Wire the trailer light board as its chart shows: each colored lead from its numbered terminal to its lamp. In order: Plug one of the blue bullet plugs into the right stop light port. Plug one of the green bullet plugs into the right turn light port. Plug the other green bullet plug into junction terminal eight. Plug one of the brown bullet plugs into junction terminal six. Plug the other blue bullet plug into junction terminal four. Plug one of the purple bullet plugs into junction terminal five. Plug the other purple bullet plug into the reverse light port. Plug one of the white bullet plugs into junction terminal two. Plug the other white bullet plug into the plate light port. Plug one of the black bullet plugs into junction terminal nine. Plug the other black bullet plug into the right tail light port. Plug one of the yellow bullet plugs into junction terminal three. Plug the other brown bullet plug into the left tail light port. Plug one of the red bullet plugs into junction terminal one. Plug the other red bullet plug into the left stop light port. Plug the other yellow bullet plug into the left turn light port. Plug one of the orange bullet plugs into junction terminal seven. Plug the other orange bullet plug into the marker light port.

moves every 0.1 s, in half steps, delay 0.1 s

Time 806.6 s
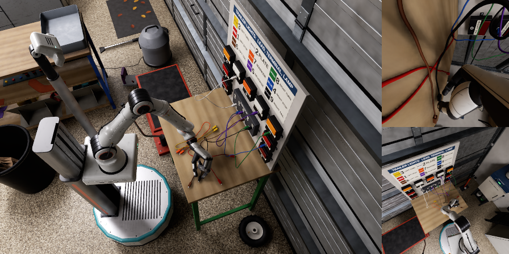C558 R491883411478556420596501474008t521545677i522588678m509562606r486557594l469555585e425751449

R497506499
hold
hold
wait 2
R499500498t500503500i500497500
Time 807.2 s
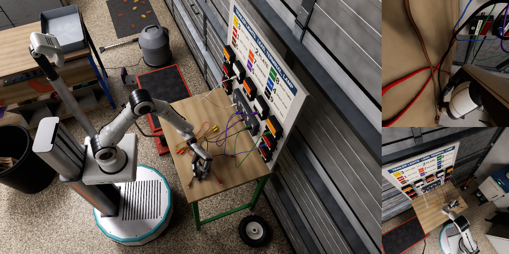C558 R490884411478556420596500474008t521545677i522588678m509562606r486557594l469555585e426752449

R499502498t500505500i500495500
Rt500505500
R497500499t500505500i501495500
Rt500505500i501495500
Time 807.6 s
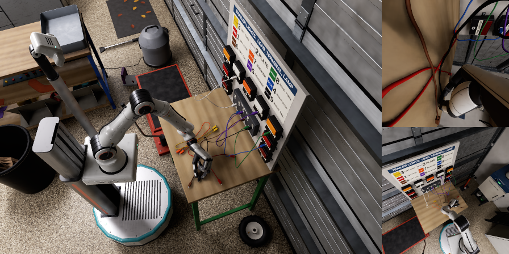C558 R491884411478556420596501474002t521550677i522583678m509562606r486557594l469555585e427752449

Rt500500499i500499500
Rt501507497i501492497m500500498r500501499l501500499
Rt501514495i502485494m500499495r500500496l501501496
Rt501512497i502489496
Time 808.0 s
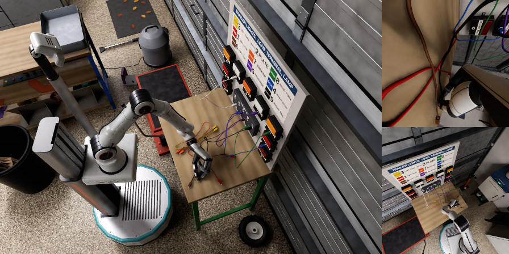C558 R490884411478556420596500474000t521551676i523581678m509562605r486557593l470555584e427752449

Rt501509498i501493498m500500495r500500496l501501496
R499494498m500500495r500500496l501501496
R499470498501500497500r500500496
R501442497504498498500i501492497m500500496r500501496l500501497
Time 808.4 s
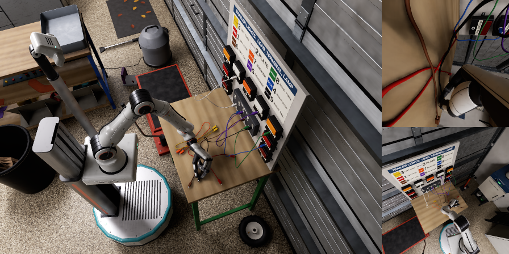C558 R491884411478556420596500474000t521552676i523581678m509562598r486557588l470557579e426752449

R505430493510488502500t501509497i501491497m500500496r500501496l500501497
R510430489517480507500m500500496r500501496l500501497
R510440489519474511500t502512496i502489496m500500496r499501496l500501497
R508452489520470513500t502514496i502487496m500500496l500501497
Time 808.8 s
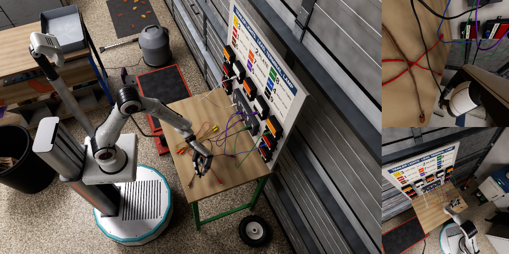C558 R493869410485562423599505485000t521552676i523581678m510562594r486558583l470558575e415740442

R508458489519468511500t502516495i502485495m500501497r499502498
R510456489518468509500t502518494i503483494m500501497
R511456490517468507500t503519493i504480492m500501498r500502499
R514458491515468504500r500502499
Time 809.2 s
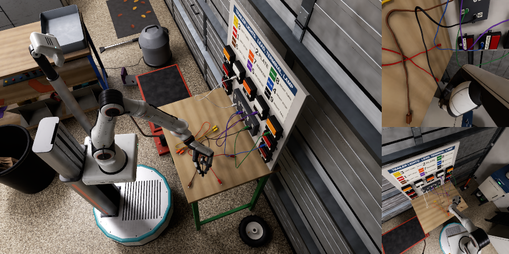C558 R496861408497571430599514510000t521552676i523581678m510563590r486559580l469559572e400731432

R517462494514466502500
R521464497514464502500i502481493
R523468498512464501500
R527472500508464498500
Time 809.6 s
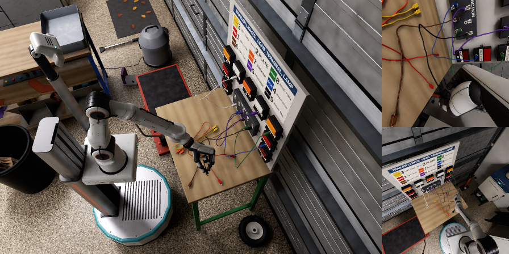C558 R501853408513577438592514537000t522552676i523580678m510564589r486561580l469559572e388726426

R528478502508464498500
R529482504508464498500
R531484505506462499500
R532488507505462497500
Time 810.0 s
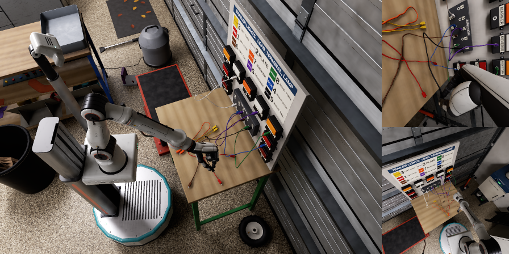C558 R509849410530580448578511562000t522552676i523581678m510564589r486561580l469559572e385725424

R532492507505464496500
R532492507506464495500
R530498508506462495500
R530500508505464493500
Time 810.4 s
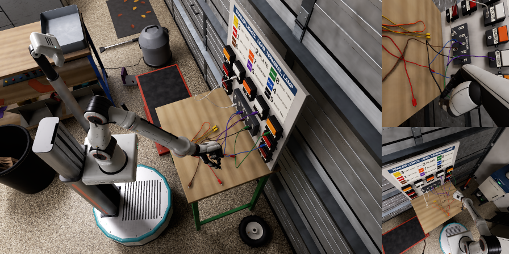C558 R516847412546580461558507581000t522552676i523581678m510564589r486561580l469559572e390727421

R529500506505464491500
R529500506505464491500
R529502506505464491500
R529502506504464489500
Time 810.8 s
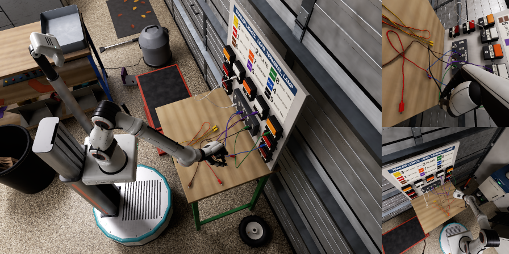C558 R524847415559577478533502594000t522552676i523581678m510564589r486561580l469559572e398729417

R529502506503464488500
R528502507504466485500
R527504505504466485500
R526506503504466485500
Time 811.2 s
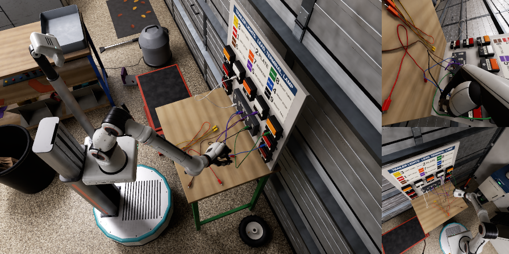C558 R531847417570571496507498600000t522552676i523581678m510564589r486561580l469559572e407735411

R527506505503466483500
R529508506503466483500
R535510508502468481500
R542514509502470481500
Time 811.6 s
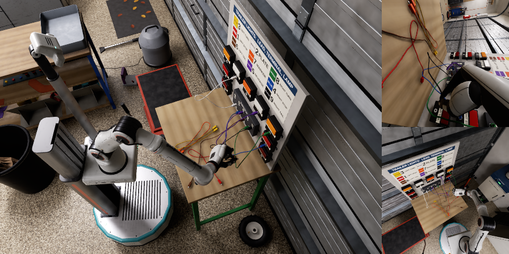C558 R538848420576562517481498598000t522552676i523581678m510564589r486561580l469559572e418742406

R561526515502478486500
R576540519500488491500
R574550520500494496500
R563548516
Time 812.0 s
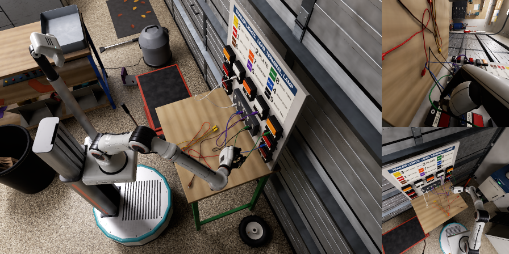C558 R552855424578556528466499594000t522552676i523581678m510564589r486561580l469559572e431756402

R555538513
R550526516
R543516515
R535508512
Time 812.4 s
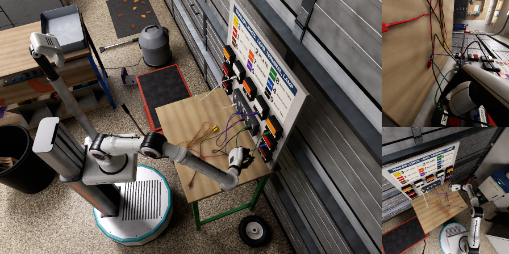C558 R564864427578555529465499594000t522552676i523581678m510564589r486561580l469559572e441770402

R519500507
R504498503499502498500t502517495i503483494
Rt501515496i502485495
Rt501508498i502491497r500501499
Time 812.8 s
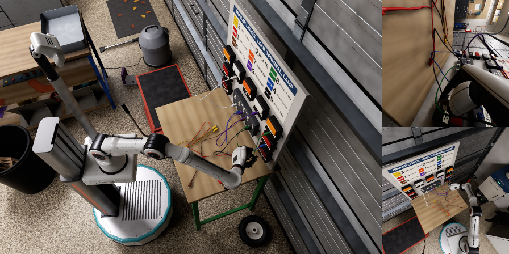C558 R568864428579555529466500594000t521552676i523581678m510564589r486561580l469559572e444775403

hold
Rt501509497
R500496500
hold
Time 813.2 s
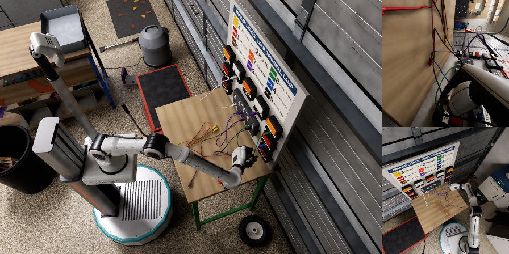C558 R568864428579555528466500594000t521552676i523581678m510564589r486562579l469559572e443774403

hold
hold
R498498501
R501498502
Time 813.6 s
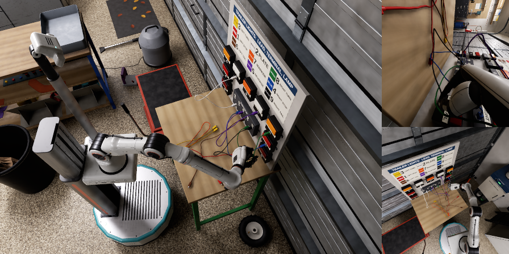C558 R568864428579555528466500594000t521552676i523581678m510564589r486562579l469559572e444775403

R508498503499502503500t501510497i501490497
R512498506
R512498506497500504500
R509496505
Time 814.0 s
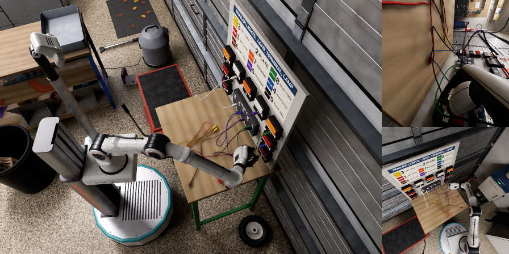C558 R570865429578556527467500594000t521552676i523581678m510564589r486562579l469559572e444776404

R508496503
R506498504
R506498504500502500500
R504496503
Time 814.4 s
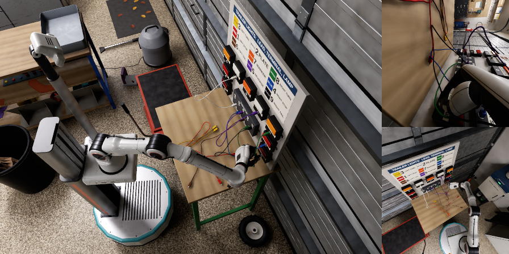C558 R572865430577557527467500594000t521552676i523581678m510564589r486562579l469559572e445778404

R504496503t501512497i501488496
R505498502t501514496i502486495
Rt502516495i503484494
Rt502518494i503481493
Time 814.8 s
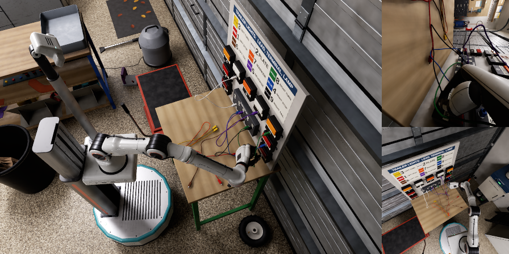C558 R573864430577557526468500595000t521552676i523581678m510564589r486562579l469559572e446778405

Rt502521493i503479492
Rt502523492i503477491
hold
Rt502524491i504477491
R503498501
R505498502i504476491
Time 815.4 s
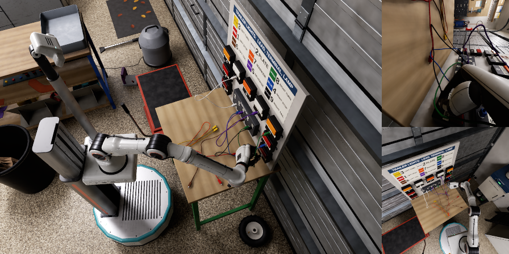C558 R573864430577557526468500595000t521553676i523580678m510564589r486562579l469559572e446779405

R508498503
R511500504
R511500504
R512500503
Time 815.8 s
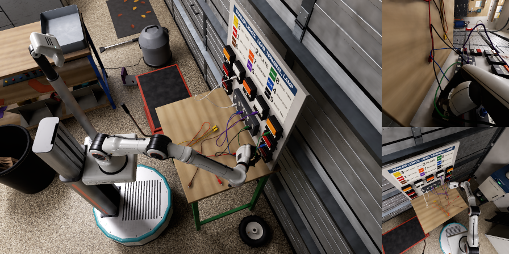C558 R574865430577558527467500595000t521553676i523581678m510563589r486562579l469559572e446780404

R513498505
R513498505
hold
R508498503
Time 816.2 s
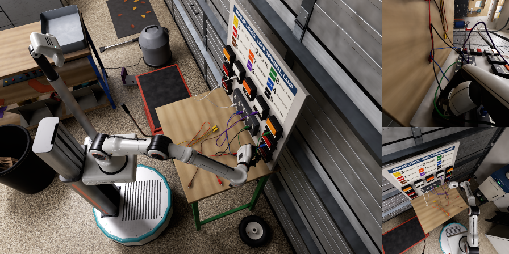C558 R575865430577558527467500594000t521553676i523581678m510563589r486562579l469559572e447781405

hold
hold
R504498503
R498498501
R496498500
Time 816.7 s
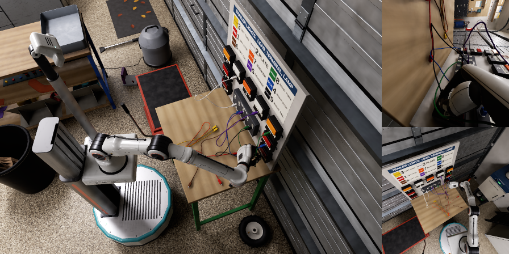C558 R575865430577557527467500595000t521553676i523581678m510563589r486562579l469559572e447781405

R495498498500500500500
R495496498
Rt502517495i503482494
Rt502514496i503485495
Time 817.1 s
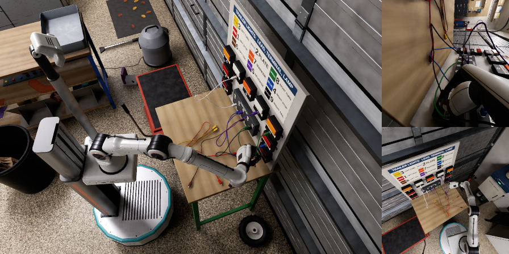C558 R574865430577557527467500595000t521553676i523581678m510563589r486562579l469559572e446780405

Rt502517495i503482494
Rt503520493i504479492
Rt502516495i502483494m499500502r499499501l500500501
R497498499t501502498i500497497m499500503r500497506l501499502
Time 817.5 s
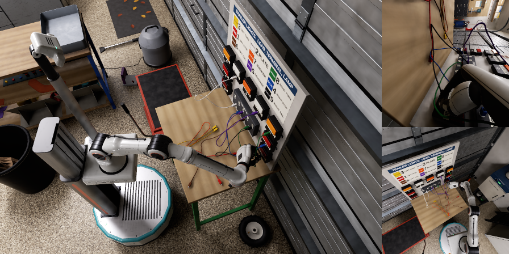C558 R574865430578557527467500595000t521553676i523581678m510563589r486562579l469559572e446780404

Rt501488500i499512499m500499508r500497511l501497507
Rt501483500i499516500m500498513r500497512l501497511
Rt501482501i499517501m500499511l501498511
R498498501t500491501i499508501m499500507r500499504l500499508
